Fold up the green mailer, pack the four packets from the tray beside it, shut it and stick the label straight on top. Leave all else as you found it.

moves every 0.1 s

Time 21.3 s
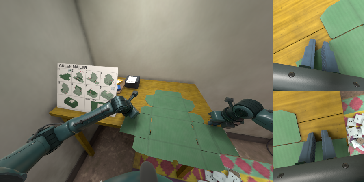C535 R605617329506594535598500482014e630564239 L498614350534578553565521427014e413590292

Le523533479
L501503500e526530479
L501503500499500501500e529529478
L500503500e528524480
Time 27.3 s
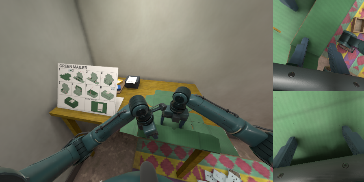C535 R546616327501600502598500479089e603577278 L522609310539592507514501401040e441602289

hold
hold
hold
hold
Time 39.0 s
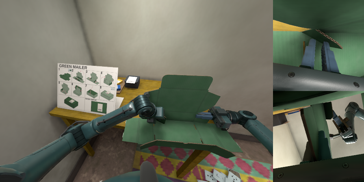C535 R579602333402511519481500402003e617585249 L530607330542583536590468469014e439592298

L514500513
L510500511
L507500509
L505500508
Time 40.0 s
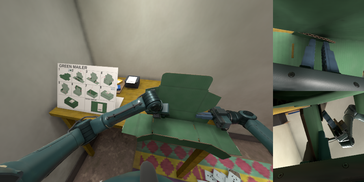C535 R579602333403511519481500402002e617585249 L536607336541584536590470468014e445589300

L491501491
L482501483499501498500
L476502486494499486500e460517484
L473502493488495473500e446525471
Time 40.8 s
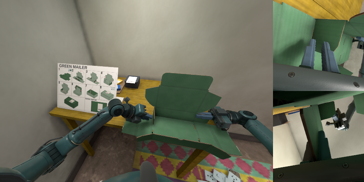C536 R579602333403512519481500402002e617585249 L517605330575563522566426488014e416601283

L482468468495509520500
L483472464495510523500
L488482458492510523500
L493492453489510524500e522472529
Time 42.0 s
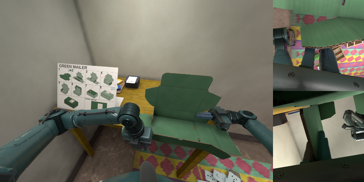C535 R579602333403512519481500402002e617585249 L505614296525597495593475473014e419578303

L485502537
L496497533
L507495530
L514495527
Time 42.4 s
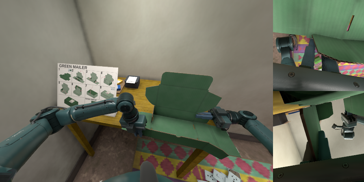C535 R579602333403511519481500402003e617585249 L503613311525597495593475473014e416575304

L520496522498500500500
L525497517495500501500
L528498510493500501500
L529498504492499501500
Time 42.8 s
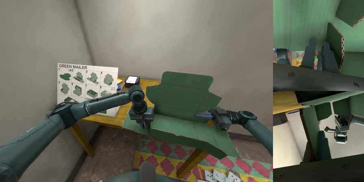C535 R579602333403511519480501402003e617585249 L511612318523597490593475474014e428574308

L527498498492499501500
L525499493492500501500
L521501489494500501500
L518502485496500501500
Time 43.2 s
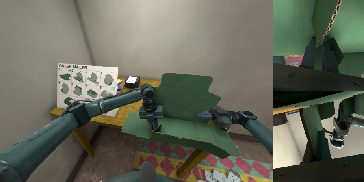C536 R579602333403512519481501402002e617585249 L523612316521595477594474478014e440574309

L514503483
L511503483
L507503486
L504502490
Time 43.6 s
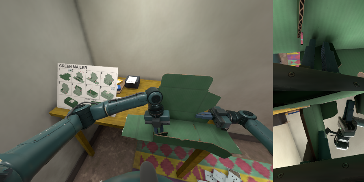C535 R579602333402512519481501402003e617585249 L528613309521595476594474478014e444576308

L501501495
L500501498
hold
hold
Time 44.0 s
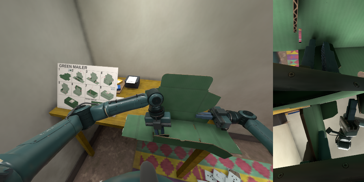C535 R579602333402512519481501402002e617585249 L529613307521595476594474478014e444576308

hold
hold
hold
L491498515500500500540
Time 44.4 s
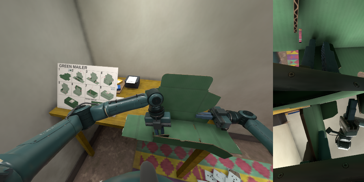C535 R579602333402512519481501402002e617585249 L528613308521595476594474478014e444576308

L481496530500500500540
L472496531503500499540e474491503
L466496525507500498540
L459495515510500498534
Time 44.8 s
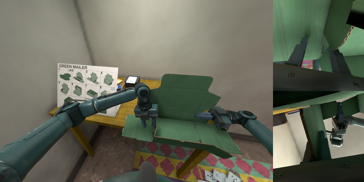C535 R579602333402512519481501402002e617585249 L517611319522595481594473477043e434573309

L455493506511499497500
L456485494507495490500
L458479484502491482500
L456487480499488477500
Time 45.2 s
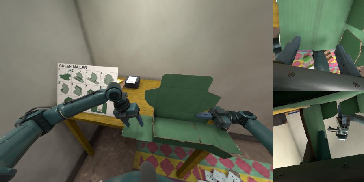C535 R579602333402512519481501402002e617585249 L495604317543590494589457483068e407574300

L453500480499486475500
L454513480498486473500e423490418
L459522481498486472500e436474417
L472532486499487474500
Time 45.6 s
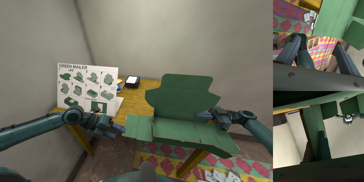C535 R579602333402512519481501402002e617585249 L476611308575566505566425501068e375570267

L485540491500488477500
L495548497500490484500
L504553502
L509542503500499499500
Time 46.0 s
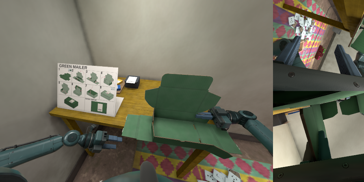C535 R579602333402512519481501402002e617585249 L476631307585550514550413508068e373575255

L506520502
hold
hold
hold
hold
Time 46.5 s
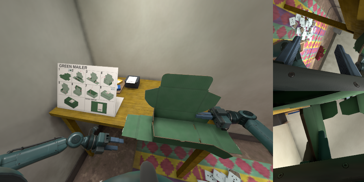C535 R579602333402512519481501402002e617585249 L476634307585550514550414508068e375579256

L513503508500498500500
L524503514500496500500
L516488511500497500500
L500471504
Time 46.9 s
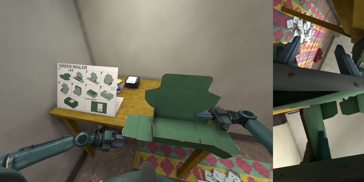C536 R579602333402512519481500402002e617585249 L483633311585550517549414510068e378582260

L496465501499502501500
L501465501498506502500
L507461501497510504500
L512457500496512506500
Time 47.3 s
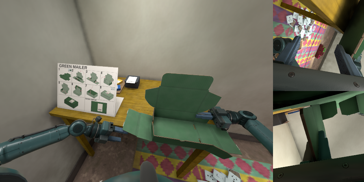C535 R579602333402511519481501402002e617585249 L482619311584553511552415508068e376576264

L518458499496512509500e513495534
L523460498496510511500
L530463497496508515500
L536466497497506518500
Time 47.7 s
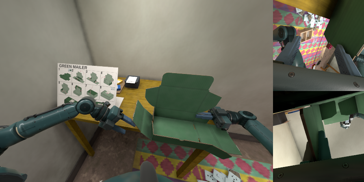C535 R579602333402511519481501402002e617585249 L493599310573568492568427503068e386574282

L541473497498505519500
L542481496498505519500
L538489496498506520500
L531495498498506521500
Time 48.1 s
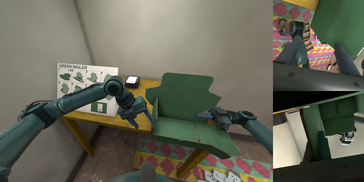C535 R579602333402511519481501402002e617585249 L510590309548586485587451498068e413567306

L524500499498506521500
L520504500497506522500
L517509501497507523500
L515513502497507523500e552482505
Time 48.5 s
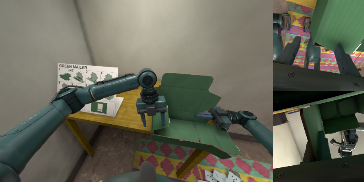C535 R579602333402511519481500402002e617585249 L519592308514597478598483490067e439558314

L512518501498505517500e539484502
L508521501499503509500e521491500
L503522501500501503500e506502499
L500523501e499508499
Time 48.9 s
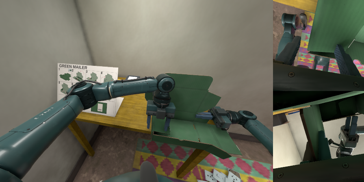C535 R579602333403512519481501402002e617585249 L522599309496597477599501485068e450554314

L496523501
L494519501
L495511500
hold
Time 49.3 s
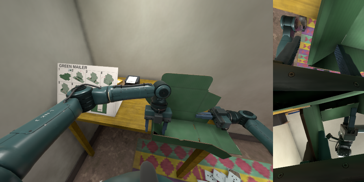C535 R579602333403512519481501402002e617585249 L521606309496597477599500485068e448557314

hold
hold
hold
L496508500488502502460
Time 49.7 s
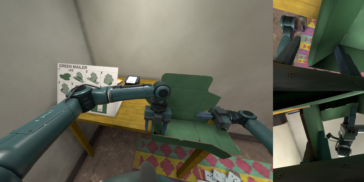C535 R579602333403512519481501402002e617585249 L521606309496597477599500485068e448557314

L493512499478503504460
L494512499484502503460
L497511499494501501460
L496509499499500501460
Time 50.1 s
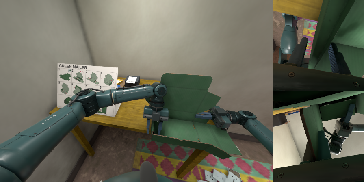C535 R579602333402512519481500402003e617585249 L520609309494590457598498482038e451561313

L495508500500500502462
L495506500
hold
hold
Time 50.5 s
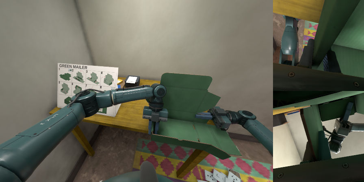C535 R579602333402512518481500402003e617585249 L519611309493590457598499482017e450562313

hold
hold
hold
hold
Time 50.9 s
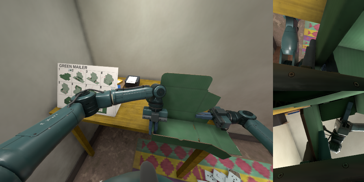C535 R579602333402512519481500402003e617585249 L518611309493590457598500482011e450562313

hold
hold
hold
hold
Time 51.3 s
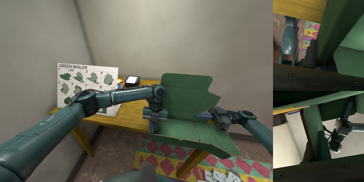C535 R579602333402512519481500402003e617585249 L518611309493590457598500482010e450562313

L501501499
R500504500
hold
hold
L501506499499500500506
